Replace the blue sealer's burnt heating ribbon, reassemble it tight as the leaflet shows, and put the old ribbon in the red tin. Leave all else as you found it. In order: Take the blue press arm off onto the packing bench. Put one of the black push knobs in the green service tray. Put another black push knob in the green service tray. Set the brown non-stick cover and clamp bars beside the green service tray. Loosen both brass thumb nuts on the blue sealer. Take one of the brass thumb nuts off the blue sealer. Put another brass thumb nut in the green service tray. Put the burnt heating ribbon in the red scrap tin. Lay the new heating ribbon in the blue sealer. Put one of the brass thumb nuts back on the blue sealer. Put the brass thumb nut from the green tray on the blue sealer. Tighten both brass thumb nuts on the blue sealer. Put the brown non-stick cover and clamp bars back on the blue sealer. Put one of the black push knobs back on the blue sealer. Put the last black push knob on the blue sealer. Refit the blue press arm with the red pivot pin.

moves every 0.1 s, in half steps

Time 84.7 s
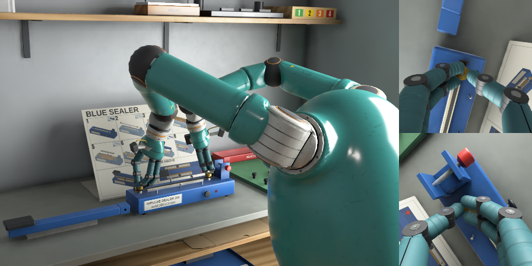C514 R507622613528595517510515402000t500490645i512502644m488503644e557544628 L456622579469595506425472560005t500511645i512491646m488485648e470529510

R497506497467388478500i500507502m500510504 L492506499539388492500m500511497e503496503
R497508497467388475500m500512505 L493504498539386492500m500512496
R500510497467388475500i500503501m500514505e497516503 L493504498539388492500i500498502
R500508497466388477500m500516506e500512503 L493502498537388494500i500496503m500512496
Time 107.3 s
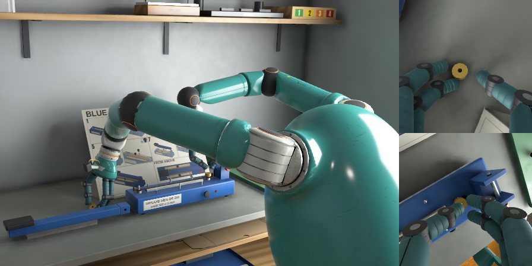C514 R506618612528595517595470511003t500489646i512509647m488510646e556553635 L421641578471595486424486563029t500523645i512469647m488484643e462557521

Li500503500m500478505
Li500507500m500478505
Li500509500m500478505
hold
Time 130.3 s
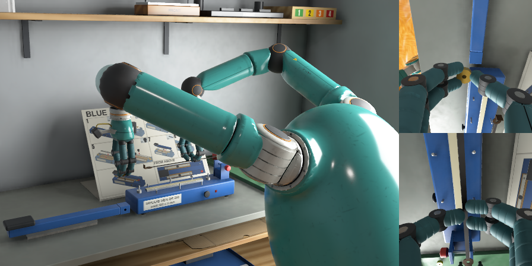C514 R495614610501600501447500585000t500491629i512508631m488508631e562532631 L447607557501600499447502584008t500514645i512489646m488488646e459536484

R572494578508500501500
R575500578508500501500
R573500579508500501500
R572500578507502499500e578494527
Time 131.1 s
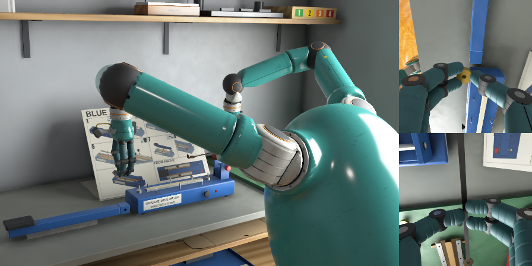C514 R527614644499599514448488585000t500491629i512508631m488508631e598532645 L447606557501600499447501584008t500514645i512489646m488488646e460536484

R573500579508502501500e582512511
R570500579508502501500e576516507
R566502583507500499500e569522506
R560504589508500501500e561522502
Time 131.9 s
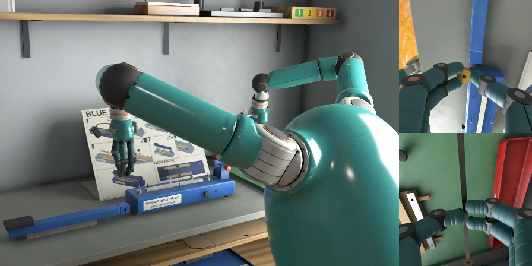C514 R553616683498596526449476583000t500491629i512508631m488508631e623540647 L447606557501600499447501584008t500514645i512489646m488488646e460536484

R521514602511500501500
R516514603511500501500
R512516604511500501500
R509518604513502502500
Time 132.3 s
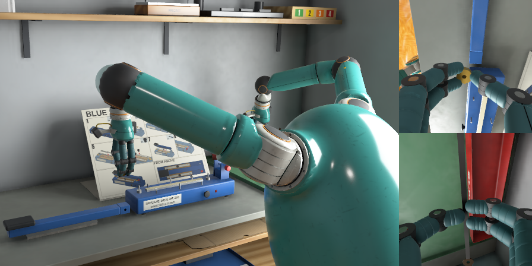C514 R557619706497594534449470581000t500491629i512508631m488508631e620544649 L447606557501600499446501584008t500514645i512489646m488488646e460536484

R508520602513502502500
R508522597510500502500
R505540575508500501500
R503558548507500502500
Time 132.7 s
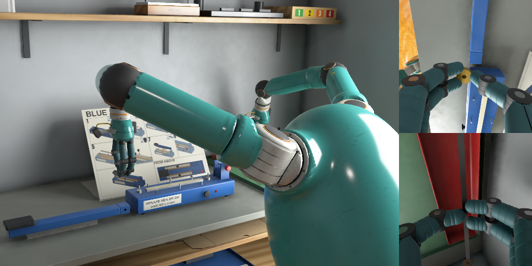C514 R559625726497591540450464579000t500491629i512508631m488508631e612549652 L447606557501600499447501584008t500514645i512489646m488488646e460536484

R499556523
R500540506
R499520499
hold
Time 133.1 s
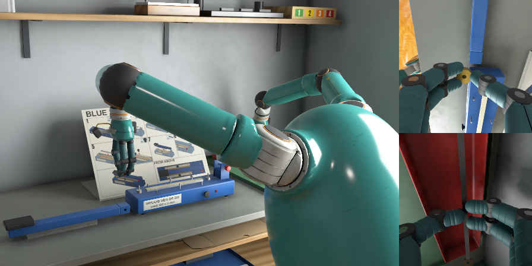C514 R559634729496591542451462578000t500491629i512508631m488508631e609554654 L447606557501600499447501584008t500514645i512489646m488488646e460536484

hold
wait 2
Rt500503498i500497498m500496498
R500500500t500501500i500499500m500499500
Rt500498500i500502500m500502500
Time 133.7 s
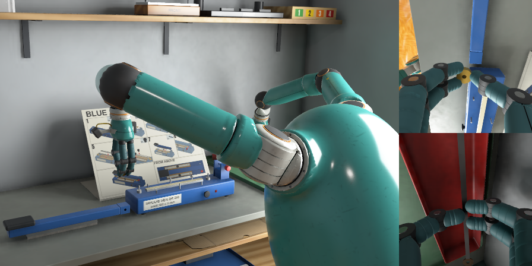C514 R559634729496591542451462578000t500491629i512508631m488508631e609554653 L447606557501600499446501584008t500514645i512489646m488488646e459536484

Rt500497500i500503500m500503500
Rt500495500i500505500m500505500
Rt500494500i500507500m500507500
Rt500495500
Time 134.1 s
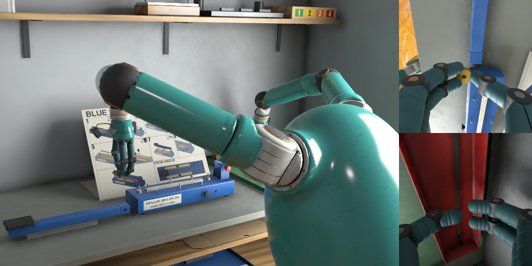C514 R559634729496591542451462578009t500486629i512512631m488512631e609554653 L447606557501600499447501584008t500514645i512489646m488488646e459536484

hold
hold
hold
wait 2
R500480500t500501500i500499500m500499500e500486497
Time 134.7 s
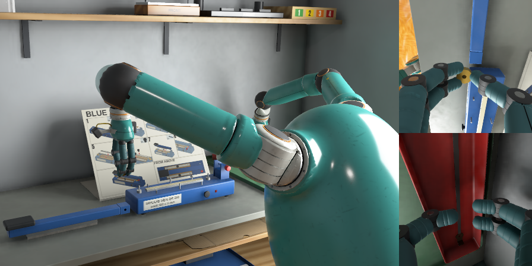C514 R559634729496591542451462578016t500483629i512516631m488516631e609554654 L447606557501600499447501584008t500514645i512489646m488488646e459536484

R502460496
R511454474497500500500
R526462448493500498500
R537480424489500499500
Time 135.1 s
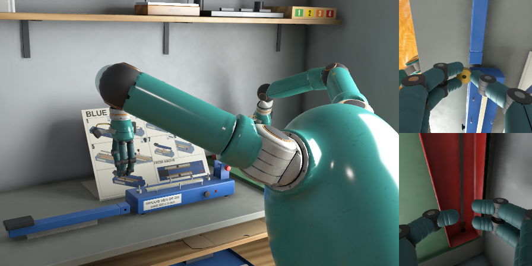C514 R561626725496591541451463579014t500484629i512515631m488515631e616548652 L446606557501600499446501584008t500514645i512489646m488488646e460536484

R542500409486498499500
R546510401485498498500
R546510401485500498500
R546510401485500498500
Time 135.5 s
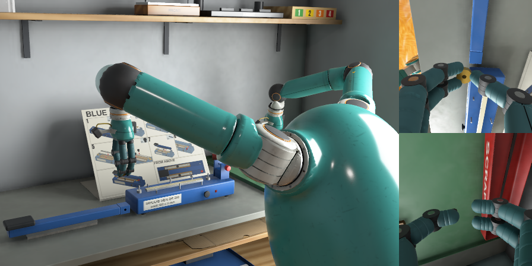C514 R571626702497595530450472582014t500484629i512515631m488515631e633548647 L447606557501600499447501584008t500514645i512489646m488488646e460536484

R546510398485498498500
R546510398485498498500
R547510399483500496500
R547510399483500496500
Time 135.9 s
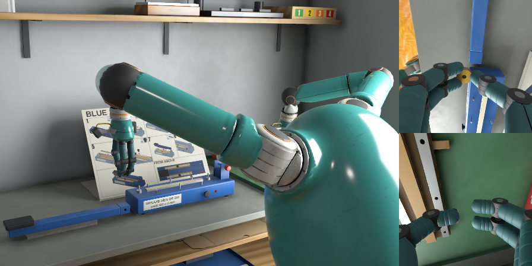C514 R581628680498598520448482584014t500484629i512515631m488515631e649551640 L447606557501600499447501584008t500514645i512489646m488488646e460536484

R546510401485500498500e562526464
R547510399485500498500e559532461
R544512399483498499500e555530459
R547512399482498497500e554528455
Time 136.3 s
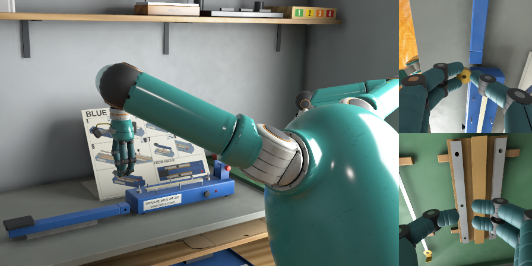C514 R591630657499600509447492585014t500484629i512515631m488515631e662557632 L447606557501600499446501584008t500514645i512489646m488488646e460536484

R544512405485498498500
R534524424489500497500
R523530450490500498500
R513522475
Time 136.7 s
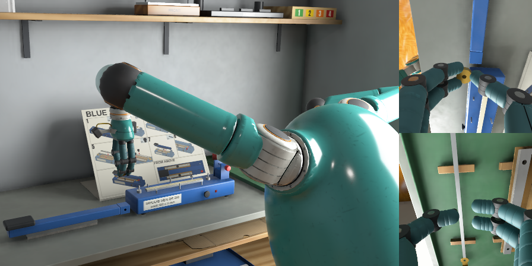C514 R599635640501600501447500585014t500484629i512515631m488515631e669560624 L447606557501600499447501584008t500514645i512489646m488488646e460536484

hold
hold
hold
hold
R496512498
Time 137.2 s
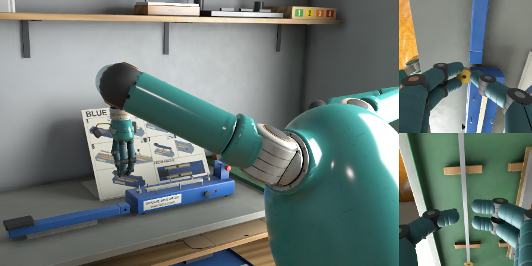C514 R599635640501600500447501585014t500484629i512515631m488515631e669560624 L447606557501600499447501584008t500514645i512489646m488488646e460536484

R495524497500500503500
R495526497
R495524497e488486511
R497520497
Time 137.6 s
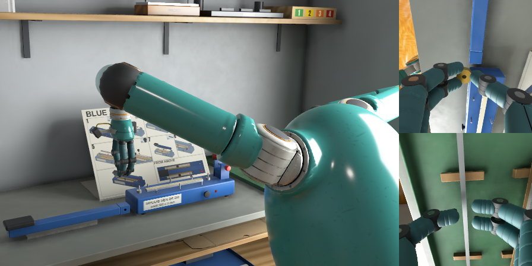C514 R598640639500600499447500585014t500484629i512515631m488515631e667558626 L447606557501600499447501584008t500514645i512489646m488488646e460536484

R499514499
R500506500
hold
hold
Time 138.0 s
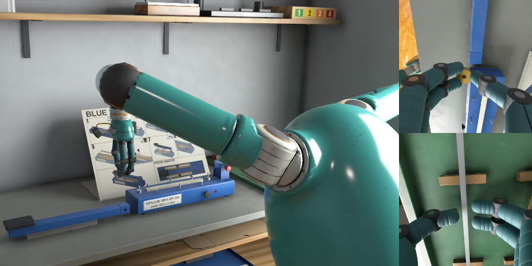C514 R598642639500600499447500585014t500484629i512515631m488515631e667558627 L447606557501600499447501584008t500514645i512489646m488488646e460536484

Rt500504500i500496500m500495500
Ri500495500
Rt500504500i500495500m500495500
Rt500504500i500495500m500494500
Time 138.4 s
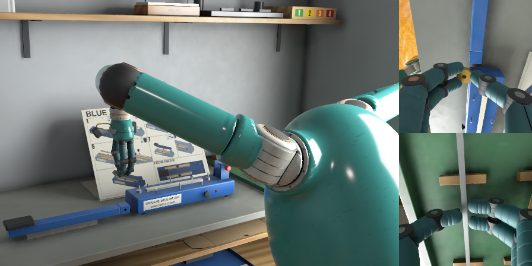C514 R598642639500600499447500585005t500488629i512511631m488510631e667558627 L447606557501600499447501584008t500514645i512489646m488488646e459536484

Ri500495500m500495500
Rt500503500i500495500m500494500
Rt500499499i500500499m500499499
R500502500t500501498i500499499m500498498
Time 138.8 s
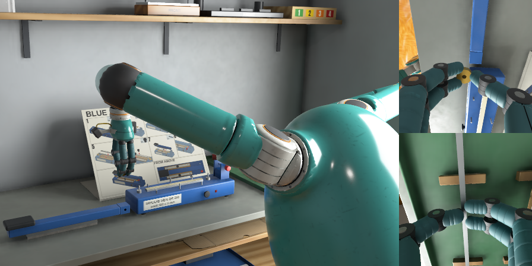C514 R598642639499600500447500585001t500489629i512507630m488507631e667558627 L446606557501600499447501584008t500514645i512489646m488488646e459536484

Rt500502498
Rt500503499i500498499m500498499
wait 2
R500496500
R500490500
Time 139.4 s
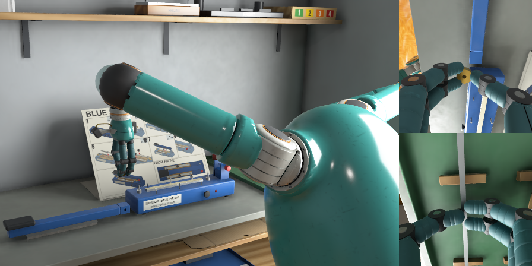C514 R598642639500600499447500585000t500490629i512507630m488506630e667558627 L447606557501600499447501584008t500514645i512489646m488488646e459536484

R500480500i500498499
R500472500
R500472500500500497500
R500476500
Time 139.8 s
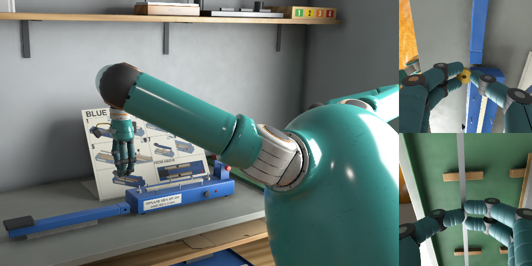C514 R598637639500600500447500585000t500490629i512507630m488506630e668558625 L447606557501600499447501584008t500514645i512489646m488488646e459536484

R500486500
R500494500
hold
hold
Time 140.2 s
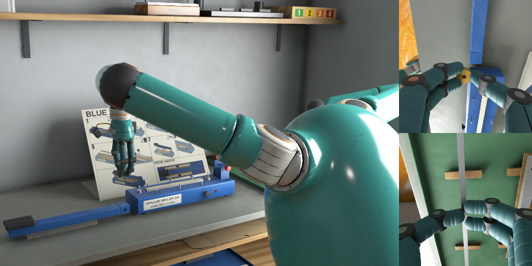C514 R598635639501600500447501585000t500490629i512507630m488506630e668558625 L447606557501600499447501584008t500514645i512489646m488488646e459536484

hold
R475490493
R447478483
R424470471
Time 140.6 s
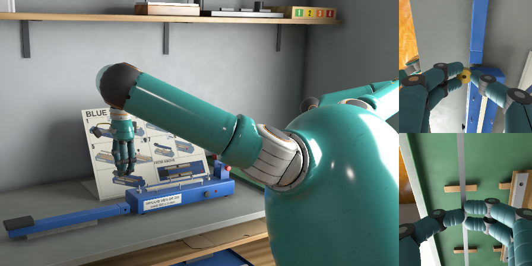C514 R590632636501600500447501585000t500490629i512507630m488506630e664556629 L447606557501600499447501584008t500514645i512489646m488488646e460536484

R409466466
R403464463
R402462464
R402462464e387450541
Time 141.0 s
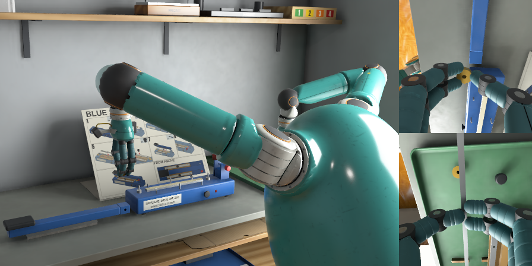C514 R569624628501600499447501585000t500490629i512507630m488506630e642548643 L447606557501600499446501584008t500514645i512489646m488488646e460536484

R403464463
R403464463
R403464463i500497498
R403464463500498503500
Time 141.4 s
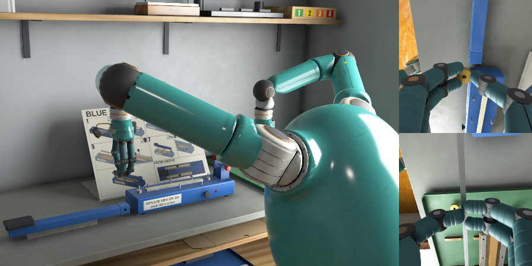C514 R548616620502600499447501585000t500490629i512507630m488506630e616538648 L447606557501600499447501584008t500514645i512489646m488488646e460536484

R403466463
R400472463e396468482
R399478461
R399488461
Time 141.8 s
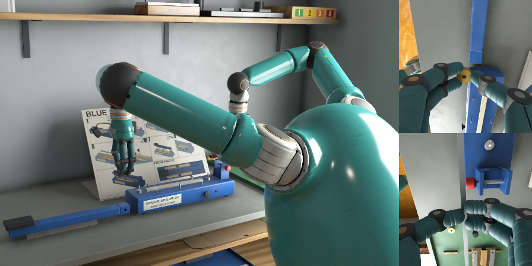C514 R526610612501600500446501584000t500490629i512507630m488506630e593531644 L447606557501600499447501584008t500514645i512489646m488488646e460536484

R399500461
R398504460499500501500e399506464
R399508461e403508457
R399512461e406516455
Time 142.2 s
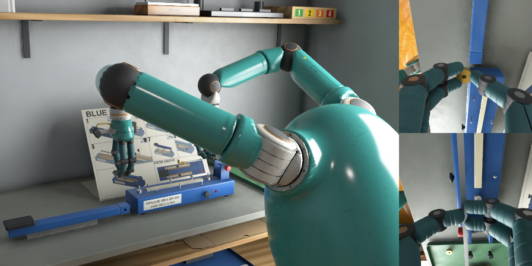C514 R504612604502600499446502584000t500490629i512506630m488506630e570532636 L447607557501600499447501584008t500514645i512489646m488488646e459536484

R399516461e411522451
R399516461e414524445
R403522463
R411528466
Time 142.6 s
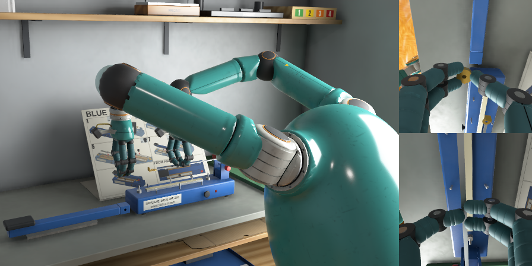C514 R482616595501600499446502584000t500490629i512506630m488506630e551539624 L446606557501600499447501584008t500514645i512489646m488488646e459537484

R428542470
R458548483
R486540496
R500522503
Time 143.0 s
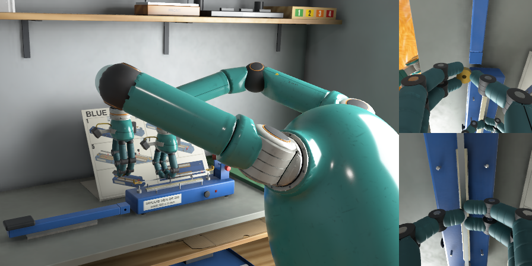C514 R474625592501600499446502584000t500490629i512506630m488506630e542547617 L446606557501600499447501584008t500514645i512489646m488488646e459536484

hold
hold
R500500500
hold
Rm500499501
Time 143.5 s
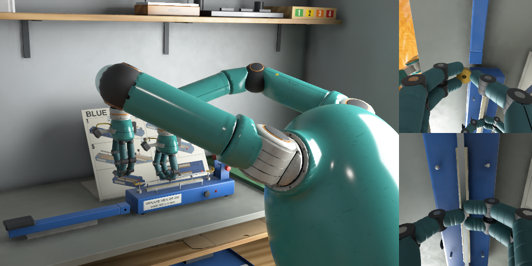C514 R475625592501600499446501584000t500490629i512506630m488506630e542547618 L446606557501600499447501584008t500514645i512489646m488488646e459536484

hold
hold
R499504499495500497500
R499506499490500495500
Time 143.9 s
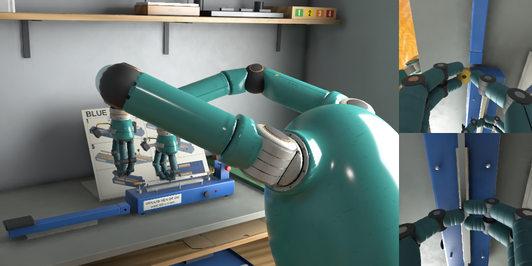C514 R475625592502600496446504584000t500490629i512506630m488506631e542548618 L447606557501600499446501584008t500514645i512489646m488488646e459536484

R499506499
R499504499499500499500
R499506499
R500508500
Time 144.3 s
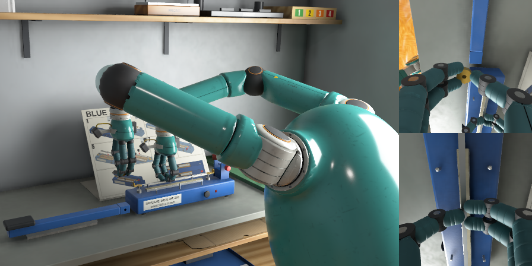C514 R474626592503600495446506584000t500490629i512506630m488505631e541550618 L447606557501600499447501584008t500514645i512489646m488488646e459536484

hold
R500504503
hold
R500502500
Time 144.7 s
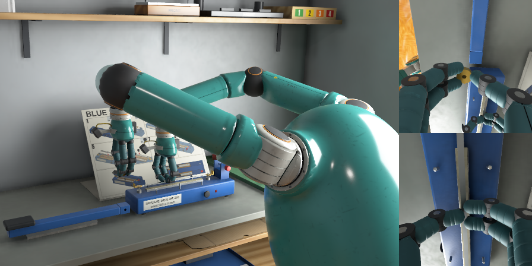C514 R474627592503600495446506584000t500490629i512506630m488506631e541550618 L447606557501600499447501584008t500514645i512489646m488488646e459536484

R500502497
hold
R501502499
hold
hold
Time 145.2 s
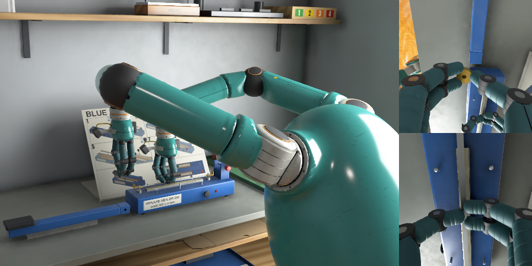C514 R474628592503600495446506584000t500490629i512506630m488506631e541551618 L446606557501600499447501584008t500514645i512489646m488488646e459536484

R500504500
R500508500
R500512500e499498496
Re499498496
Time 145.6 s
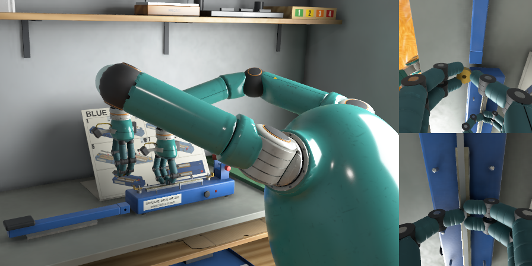C514 R474629592503600495446506584000t500490629i512506630m488506631e541551617 L447606557501600499446501584008t500514645i512489646m488488646e460536484

hold
R500502500
hold
hold
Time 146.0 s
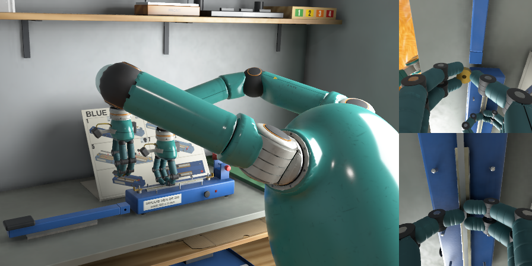C514 R474629592503600495446506584000t500490629i512506630m488505631e541551617 L447606557501600499446501584008t500514645i512489646m488488646e460536484

Rt500501500
Ri500499499
Rt500499500i500501500m500501500
Rt500498500i500503500m500502500
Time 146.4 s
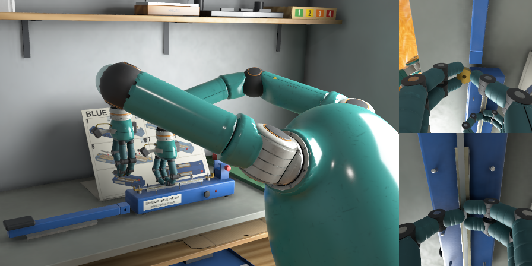C514 R474629592503600495446506584000t500490629i512506630m488506631e541551617 L447606557501600499447501584008t500514645i512489646m488488646e460536484

Rt500496500i500504500m500504500
Rt500495500i500505500m500505500
Ri500505500m500508500
Ri500504500m500506500
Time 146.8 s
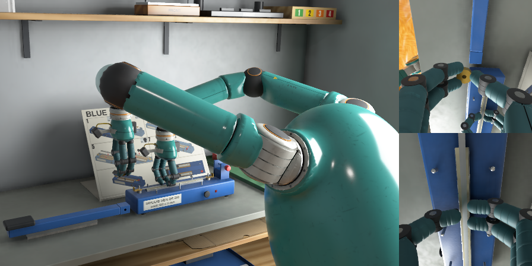C514 R474629592503600495446506584008t500486629i512511630m488510630e541551617 L447606557501600499447501584008t500514645i512489646m488488646e460536484

hold
hold
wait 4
R500498500
hold
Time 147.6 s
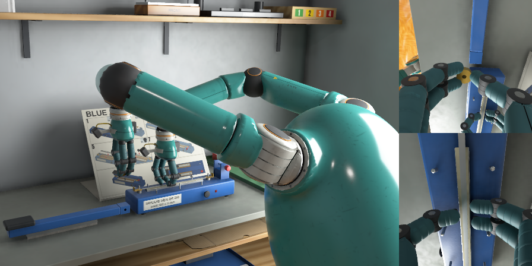C514 R474629592503600495446506584012t500485629i512513630m488514631e541551617 L447606557501600499446501584008t500514645i512489646m488488646e460536484

R500498500
R500490500
R500478500
R500468500
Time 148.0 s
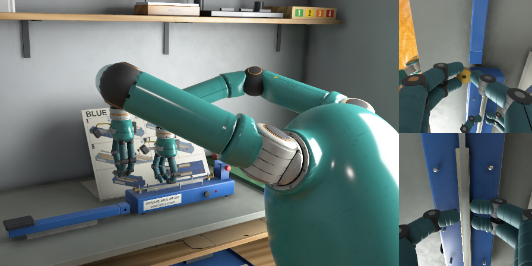C514 R474627592503600495446506584012t500485629i512513630m488514631e541550617 L446606557501600499447501584008t500514645i512489646m488488646e460536484

R500462500
R500464500
R500470500
R500484500
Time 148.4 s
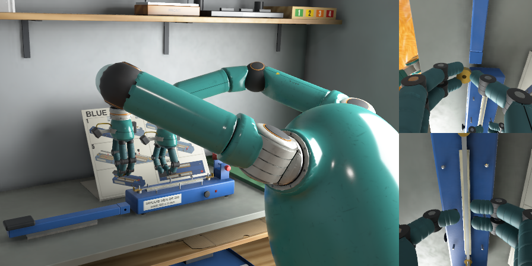C514 R474620592503600495446506584012t500485629i512513630m488514631e542546617 L447606557501600499447501584008t500514645i512489646m488488646e460536484

R500494500
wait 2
Rt500498503i500503503m500502503
Rt500486513i500515512m500514512
Rt500467518i500537518m500536518
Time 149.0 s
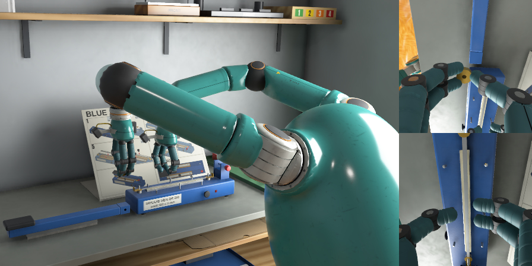C514 R474619592503600495446506584026t500478637i512521638m488521638e542546617 L447606557501600499447501584008t500514645i512489646m488488646e460536484

Rt500452514i500550514m500549514
Rt500455505i500545505m500545505
Rt500470499
Rt500485497i500513497m500513497
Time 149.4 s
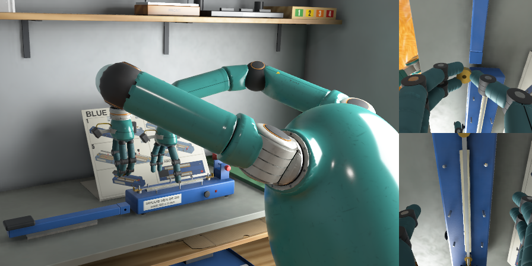C514 R474619592503600495446506584125t500428647i512570648m488570648e542546617 L447606557501600499447501584008t500514645i512489646m488488646e460536484

hold
hold
R521494506t500508500i500492500m500493500
R544488514t500513500i500487500m500488500e536470532
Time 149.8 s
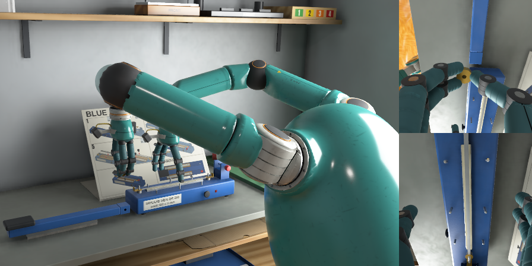C514 R477618593503600495446506584122t500430646i512569647m488569647e543545619 L446606557501600499446501584008t500514645i512489646m488488646e460536484

R562480522501500501500t500513500i500488500m500489500
R574478526t500509500i500489500m500490500
R578476524t500506500i500488500m500489500
R578478524501500499500t500505500i500488500m500489500
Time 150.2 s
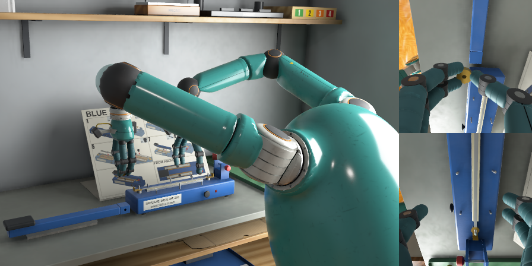C514 R493613598502600496446505584095t500442646i512554647m488555647e556537629 L447606557501600499447501584008t500514645i512489646m488488646e460536484

R579480526t500505500i500489500m500489500e569468535
R579484526t500506500i500488500m500489500
R581490525500500500500t500507500i500488500m500489500
R582494526t500508500i500488500m500489500
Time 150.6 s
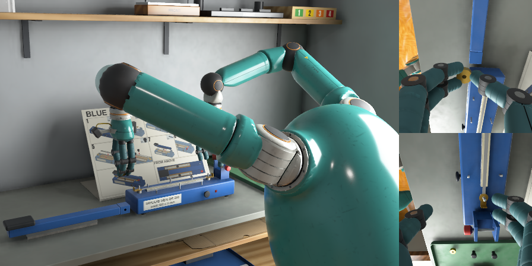C514 R511610603501600497446504584075t500449646i512540647m488542647e572532637 L446606557501600499447501584008t500514645i512489646m488488646e460536484

R583498528501502499500t500509500i500488500m500489500
R581498527t500509500i500488500m500488500
R579500526501500499500t500509500i500488500m500488500e578494522
R581502527t500509500i500489500m500487500
